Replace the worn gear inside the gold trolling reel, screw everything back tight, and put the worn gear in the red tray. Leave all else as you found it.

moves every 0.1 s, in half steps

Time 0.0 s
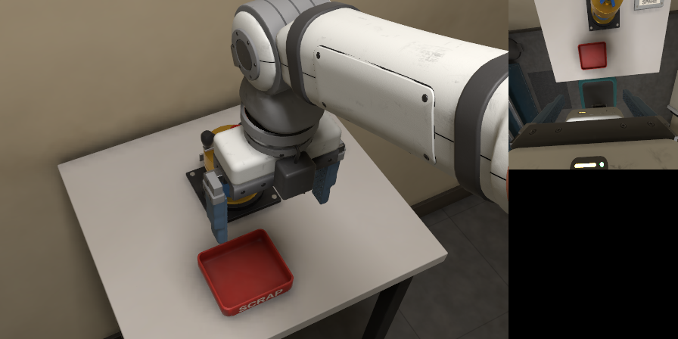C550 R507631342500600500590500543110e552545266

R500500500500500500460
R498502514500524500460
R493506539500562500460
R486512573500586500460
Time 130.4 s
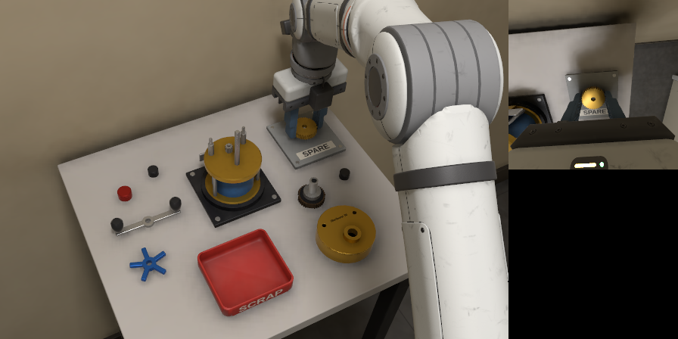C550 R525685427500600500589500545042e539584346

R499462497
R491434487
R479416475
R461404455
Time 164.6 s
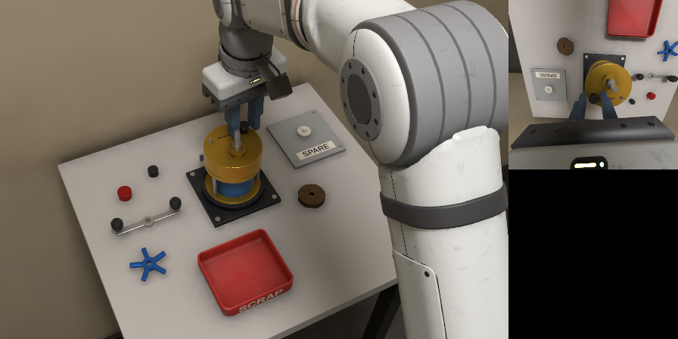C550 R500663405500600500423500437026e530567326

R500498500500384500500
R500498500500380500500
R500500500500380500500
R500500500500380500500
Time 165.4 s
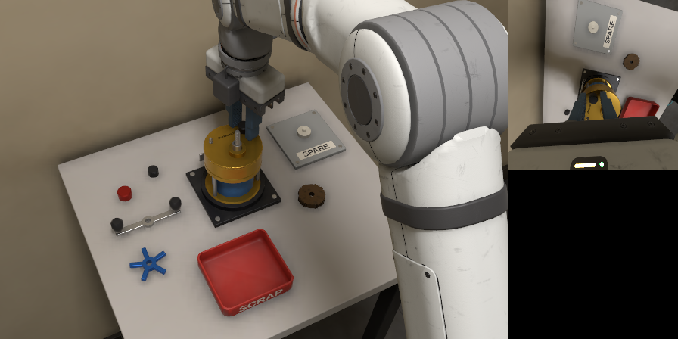C550 R500663405500600500570500428026e530566326

R500500500500382500500
R500498500498382499500
R500498500498380499500
R500500500500380500500
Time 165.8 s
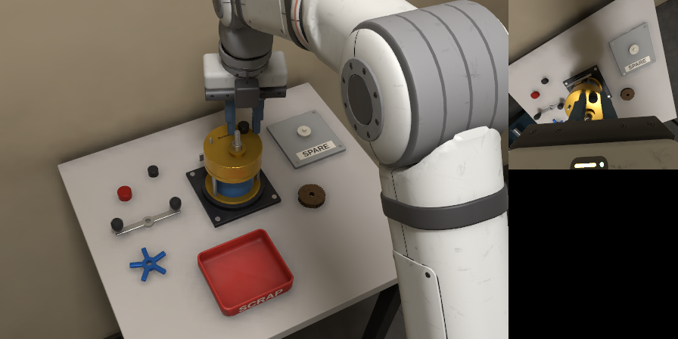C550 R500663405500600500598500519026e530567326

R500500500500380500500
R500498500500384500500
R500500500500404500500
R500500500500432500474
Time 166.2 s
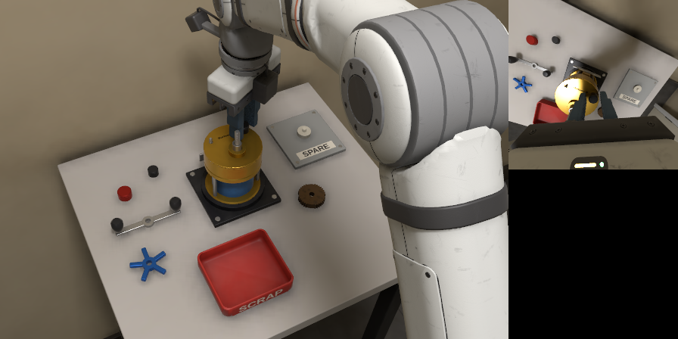C550 R500663405500600500553500585026e530567326

R500500500500464500500
R500498500500488500500
R501500498500498500500
hold
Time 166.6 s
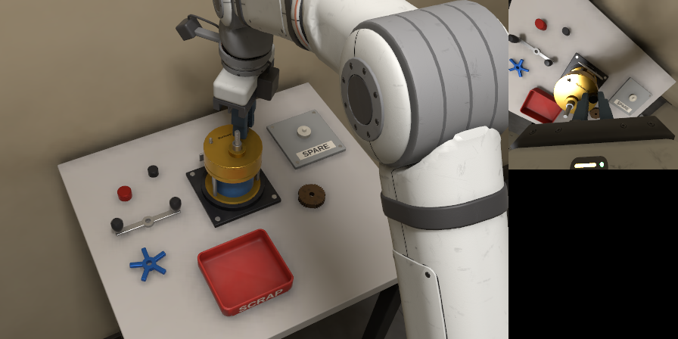C550 R500663405500600500538500592016e530567326

hold
R500500500500508500500
R500500500500546500500
R500500500500588500500
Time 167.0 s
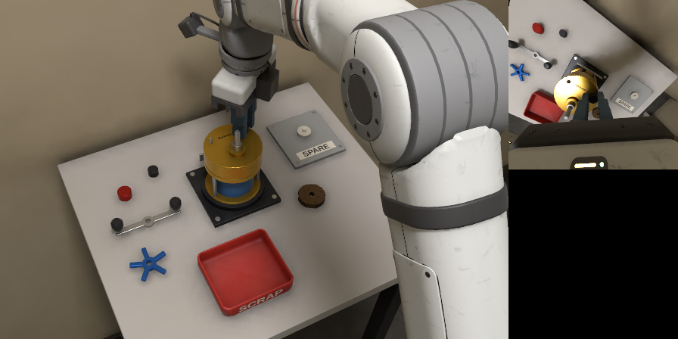C550 R500663405500600500551500586016e530567326

R500500500500610500500
R500500500500614500500
R500500500500612500500
R500500500501612498500
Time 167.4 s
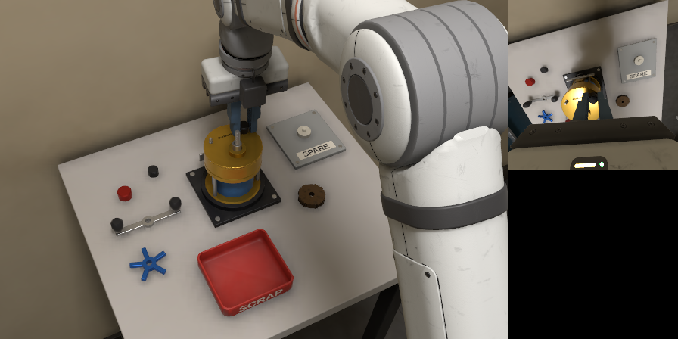C550 R500663405500600500598501521016e530567326

R500500500501614498500
R500500500500614500500
R500500500500612500500
R500500500500612500500
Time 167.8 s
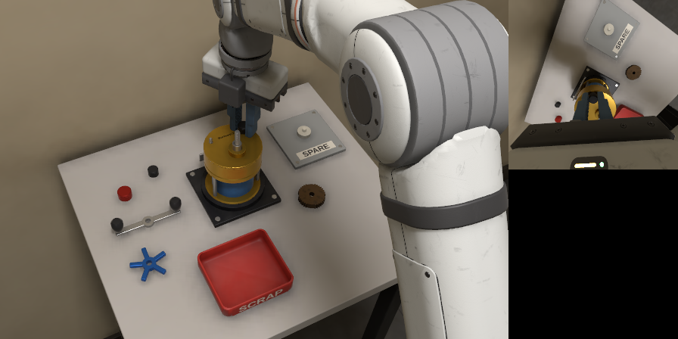C550 R500663405500600500587500450016e530567326

R500500500500614500500
R500500500500614500500
R500500500501612498500
R500500500501612498500
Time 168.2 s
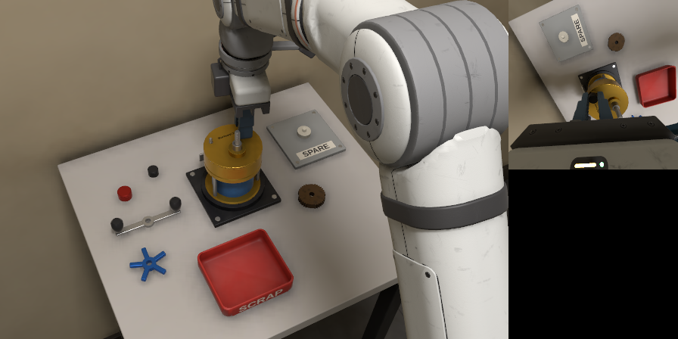C550 R500663405500600500510500401016e530567326

R500500500500614500500
R500500500500614500500
R500500500500614500500
R500500500500606500500
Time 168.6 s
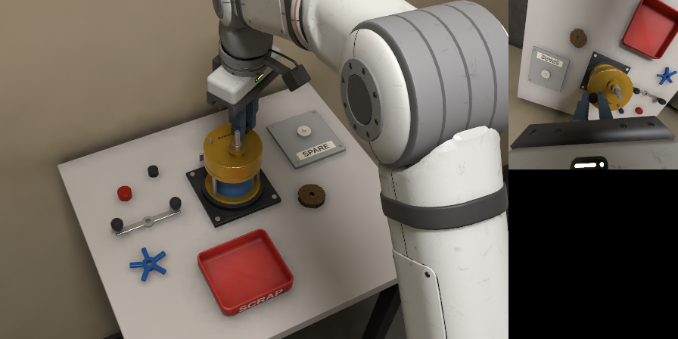C550 R500663405500600500433500426016e530567326

R500500500500566500500
R500500500500524500500
hold
hold
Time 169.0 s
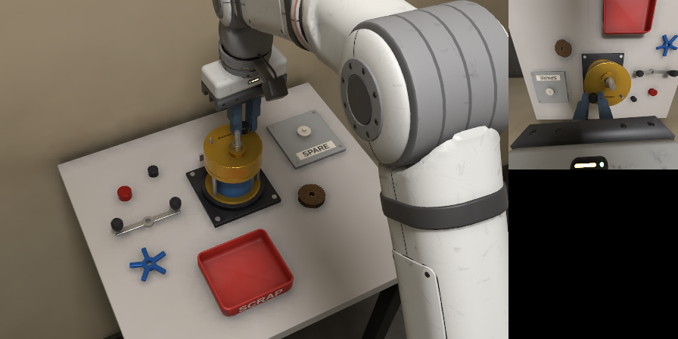C550 R500663405500600500414500449016e530567326

R500500500500500500510
hold
hold
hold
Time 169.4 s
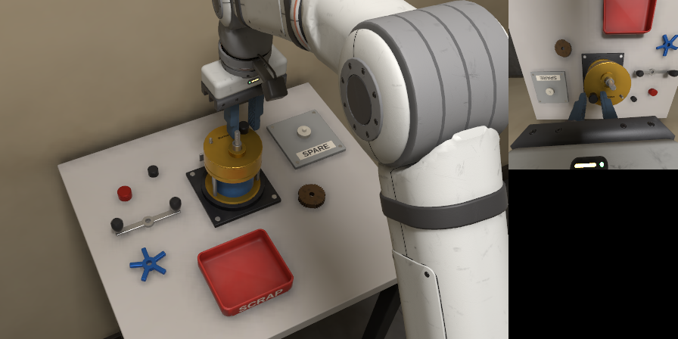C550 R499663405500600500414500449026e529567326

R501500498500492500500
R501500498500452500500
R500498500500410500500
R500498500500390500500
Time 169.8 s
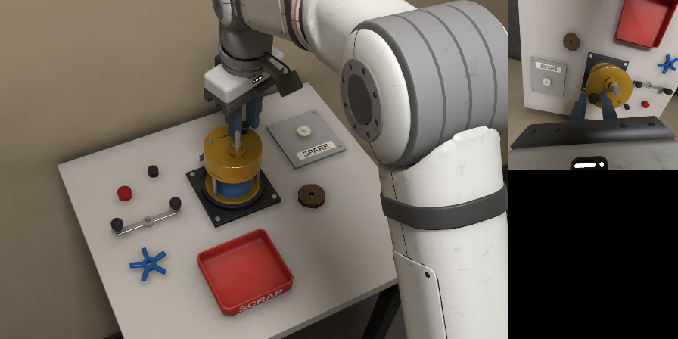C550 R500663405500600500436500423026e530567326

R500500500500388500500
R500500500500388500500
R500500500500386500500
R500500500500386500500
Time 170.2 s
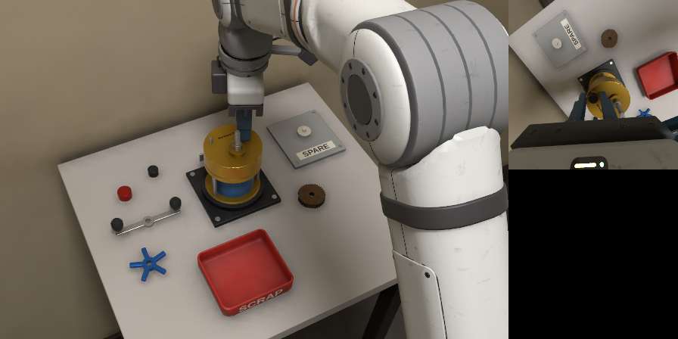C550 R500663405500600500514500401026e529567326

R500498500500386500500
R500498500500386500500
R500500500500386500500
R500500500498388499500
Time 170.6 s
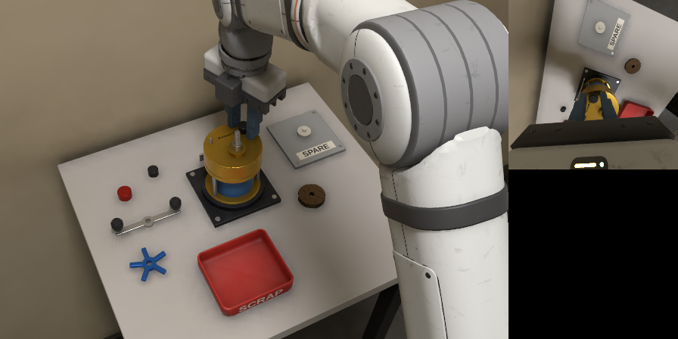C550 R499663405500600500584500445026e530566326

R501500498498388499500
R500500500500386500500
R500498500500386500500
R500498500500386500500
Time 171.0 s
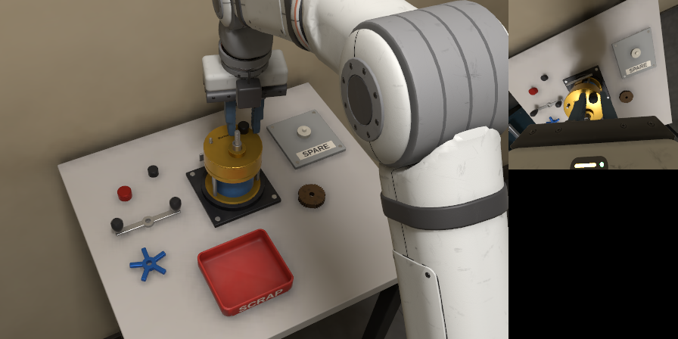C550 R500663405500600500597500526026e530567326

R500500500500386500500
R501500498500386500500
R501500498500388500500
R500498500500388500500
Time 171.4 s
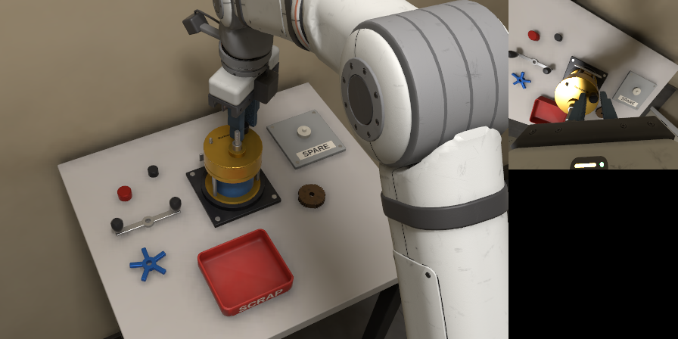C550 R500663405500600500554500584026e530566326

R500498500500386500500
R500500500500386500500
R500500500500390500500
R500500500500408500500
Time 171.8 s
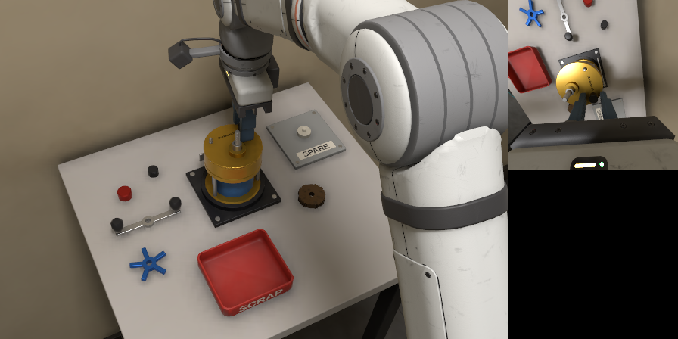C550 R500663405500600500464500593026e530567326

R500500500500432500474
R500500500500464500500
R500498500500488500500
hold
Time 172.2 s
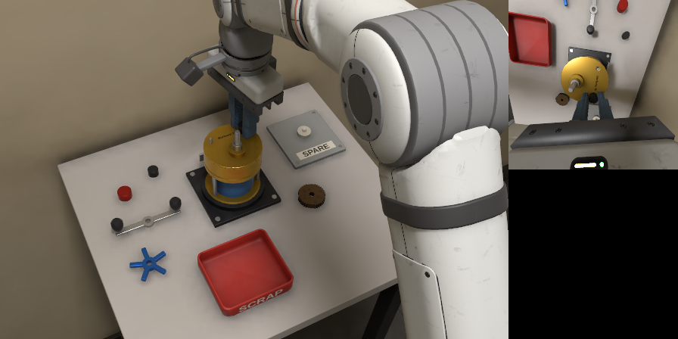C550 R500663405500600500436500577016e530567326

hold
hold
R500498500500508500500
R500498500500550500500
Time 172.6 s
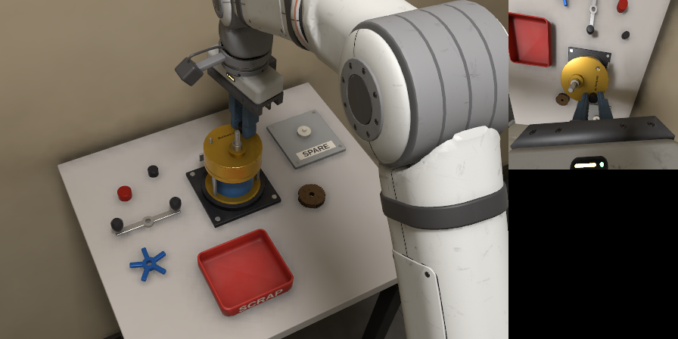C550 R500663405500600500438500578016e530567326

R500498500500594500500
R500498500500614500500
R500498500500618500500
R500500500500620500500
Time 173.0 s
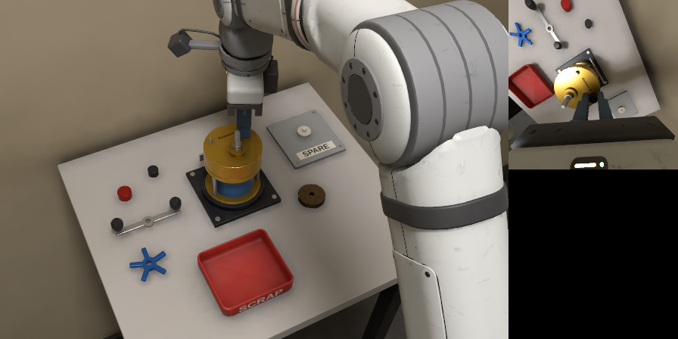C550 R500663405500600500510500599016e530567326

R500500500500620500500
R500500500500618500500
R500500500500618500500
R500500500500620500500
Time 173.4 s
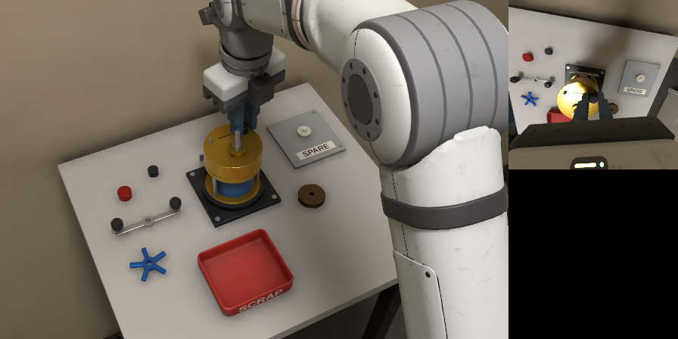C550 R500663405500600500577500564016e530567326

R500500500500620500500
R500500500500618500500
R500500500500618500500
R500500500500620500500
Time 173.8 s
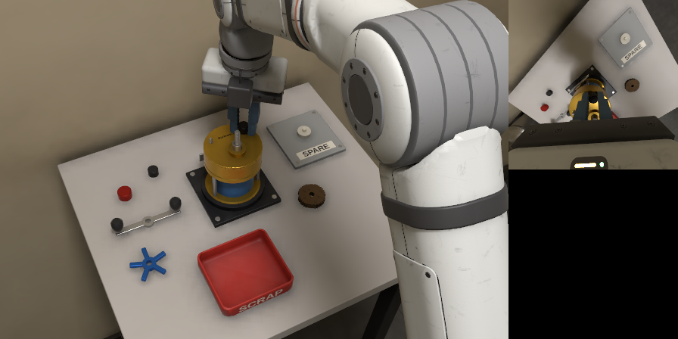C550 R500663405500600500596500470016e530567326

R500500500500620500500
R500500500500618500500
R500500500500618500500
R500500500500620500500
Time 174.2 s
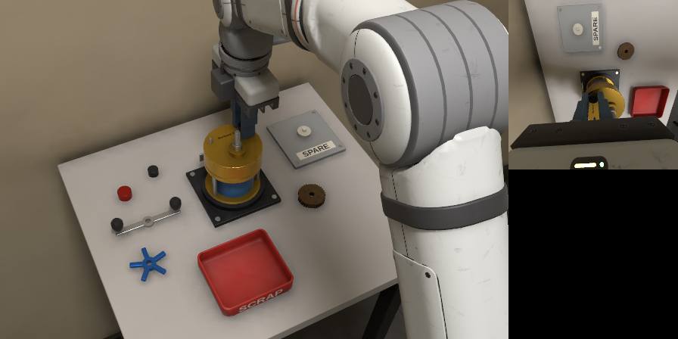C550 R500663405500600500538500407016e530567326

R500500500500620500500
R500500500500618500500
R500500500500618500500
R500500500500620500500
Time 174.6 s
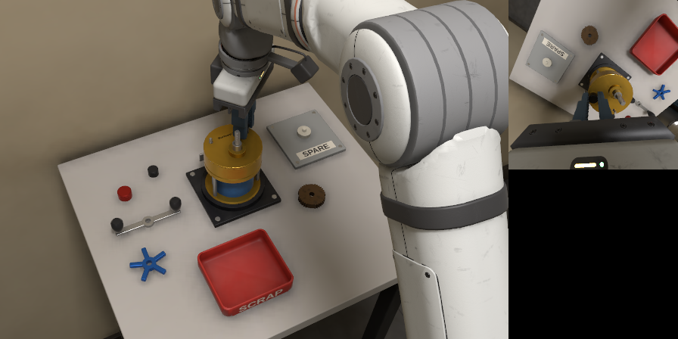C550 R500663405500600500452500412016e530567326

R500500500500612500500
R500500500500570500500
R500500500500526500500
hold
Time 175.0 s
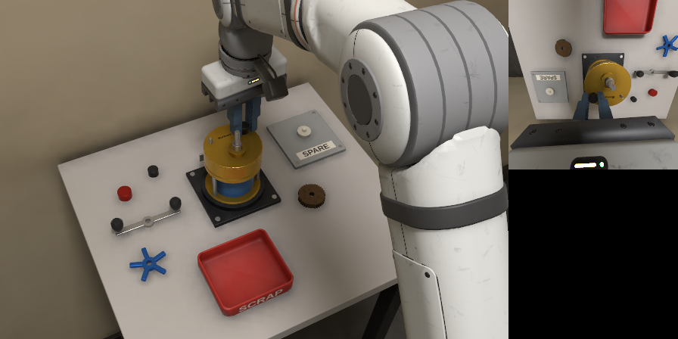C550 R500663405500600500414500449016e529567326

hold
R500500500500498500510
hold
R500500500500500500500
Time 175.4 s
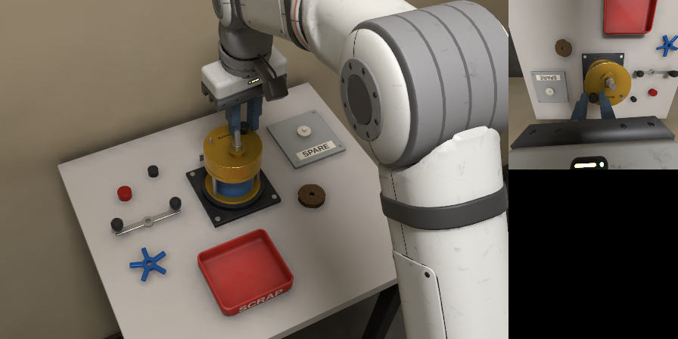C550 R500663405500600500414500449025e529567326

hold
R501498498500492500500
R500498500500454500500
R500500500500412500500
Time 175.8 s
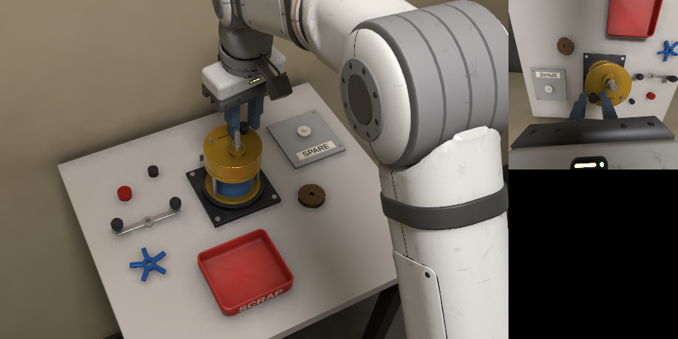C550 R500663405500600500422500437026e530567326

R500500500500390500500
R500500500500386500500
R500498500500386500500
R500500500500386500500
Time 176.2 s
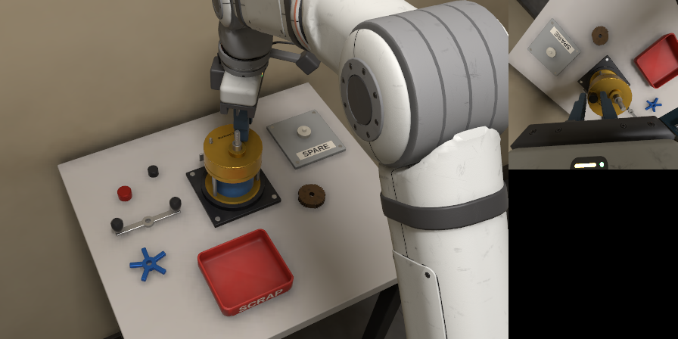C550 R500663405500600500494500400026e529567326

R501500498500386500500
R501500498500388500500
R500498500500388500500
R500498500498386499500
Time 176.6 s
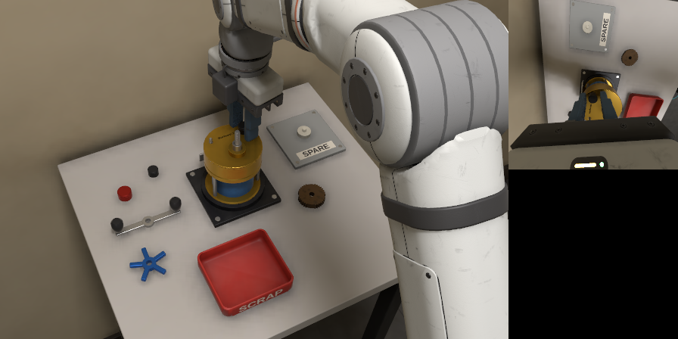C550 R500663405500600500570500429026e530566326

R500498500498386499500
R500500500500386500500
R500500500500386500500
R500500500500386500500
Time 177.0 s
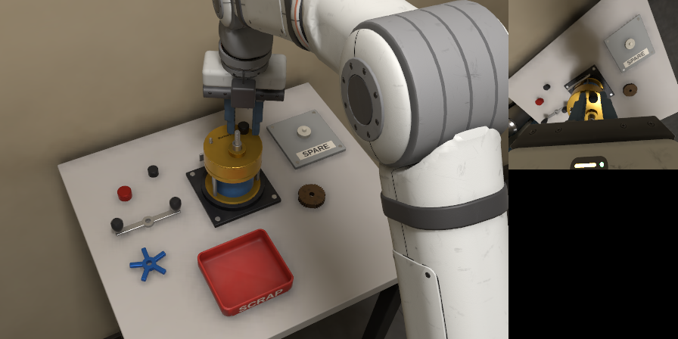C550 R500663405500600500600500506026e530567326

R500500500500388500500
R501500498500388500500
R501498498500386500500
R500498500500386500500
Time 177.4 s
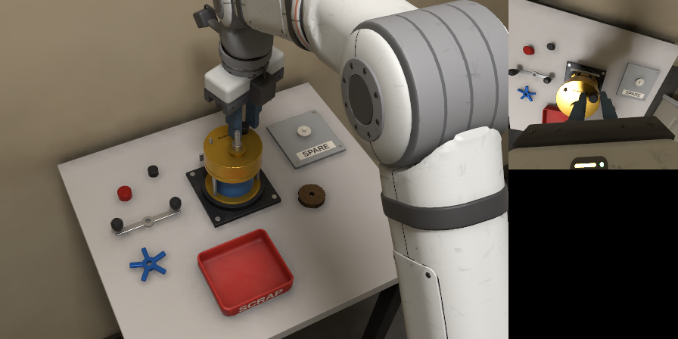C550 R500663405500600500562500578026e530566326

R500500500500386500500
R500500500500386500500
R500500500500386500500
R500498500500390500500
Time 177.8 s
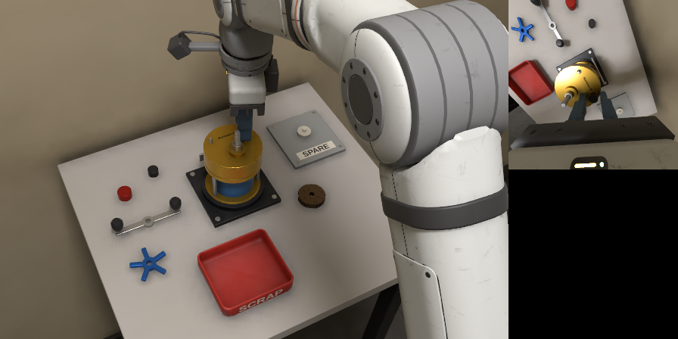C550 R500663405500600500483500598026e530567326

R500500500500410500500
R500500500500434500474
R500500500500462500500
hold
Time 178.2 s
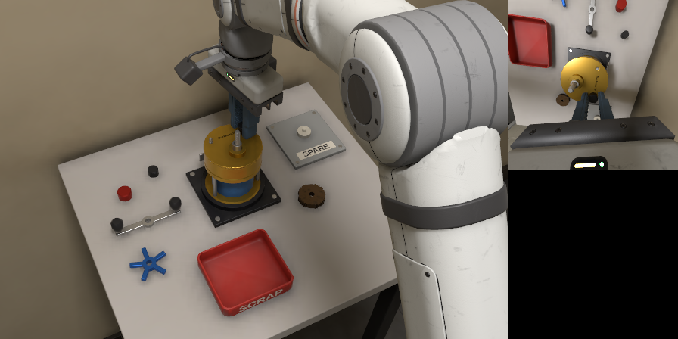C550 R500663405500600500437500577017e530567326

hold
R500498500500508500500
R500498500500548500500
R500498500500592500500
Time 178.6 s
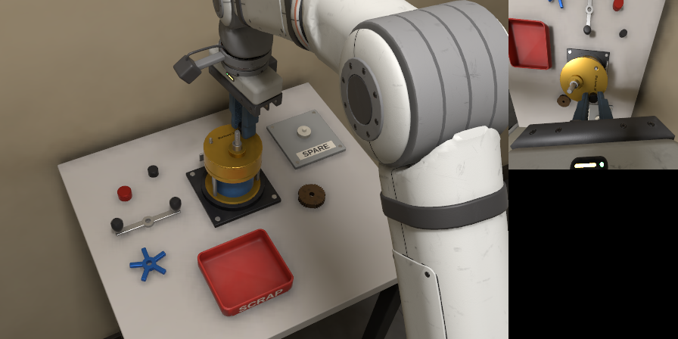C550 R500663405500600500448500585016e530567326

R500498500501612498500
R500498500501616498500
R500498500500618500500
R500500500500616500500
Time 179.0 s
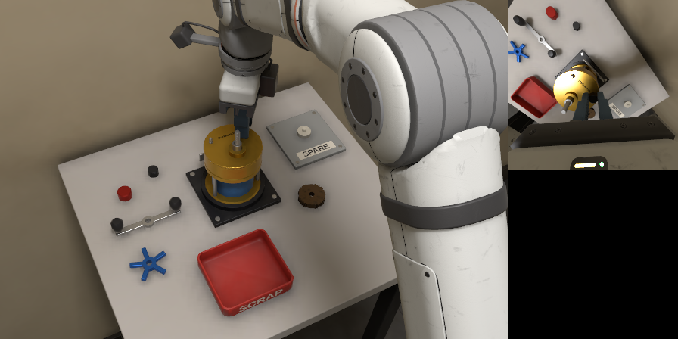C550 R500663405500600500519500598016e530567326

R500500500500616500500
R500500500500616500500
R500500500500616500500
R500500500500616500500
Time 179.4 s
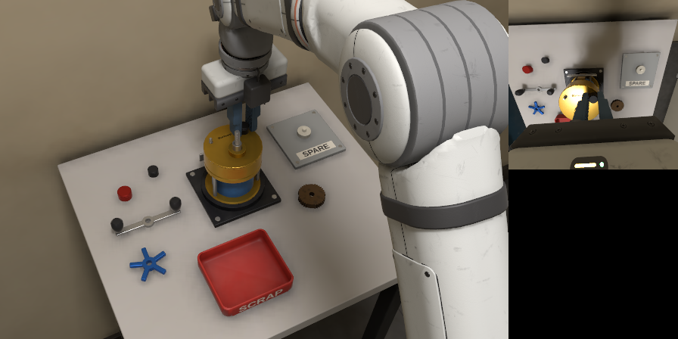C550 R500663405500600500592500540016e530567326

R500500500501618498500
R500500500501618498500
R500500500500616500500
R500500500500616500500
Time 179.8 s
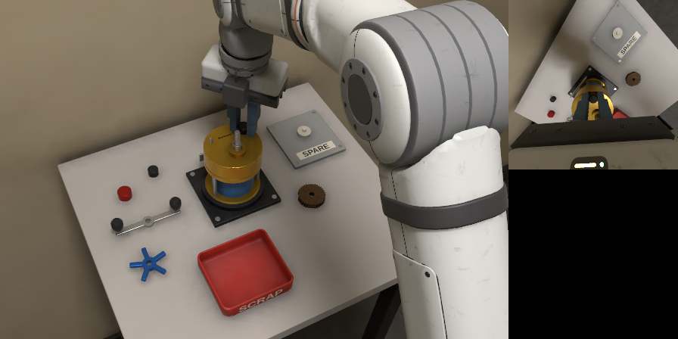C550 R500663405500600500594500465016e530567326

R500500500501616498500
R500500500501616498500
R500500500500616500500
R500500500500616500500
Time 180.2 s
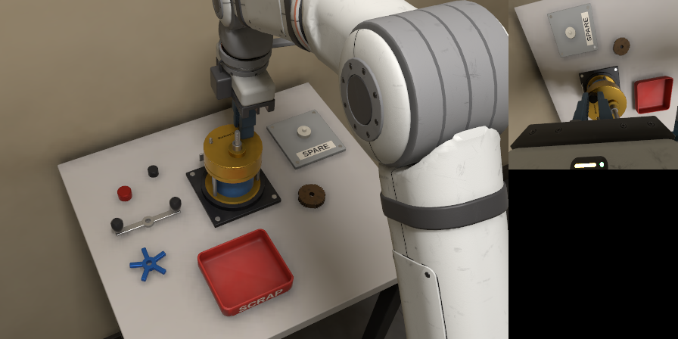C550 R500663405500600500535500406016e530567326

R500500500500618500500
R500500500500616500500
R500500500500604500500
R500500500500590500500
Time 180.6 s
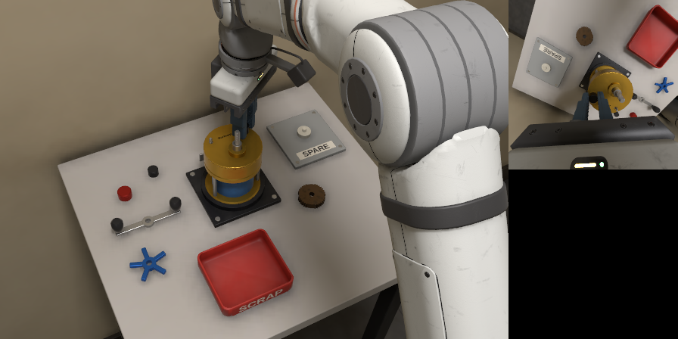C550 R500663405500600500445500416016e529567326

R500500500500574500500
R500500500500560500500
R500500500500536500500
R501500498500514500500
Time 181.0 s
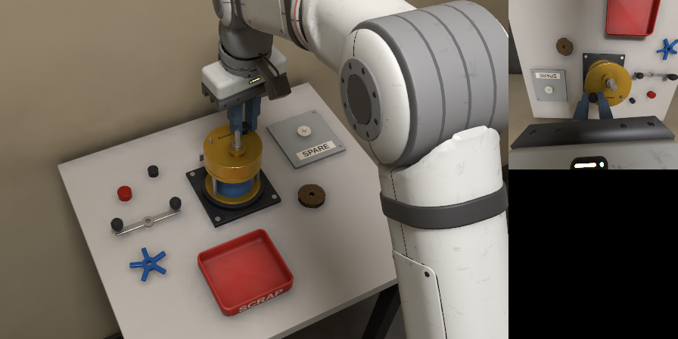C550 R499663405500600500416500446016e529567326

hold
hold
R501500498500500500510
R501500498500500500507
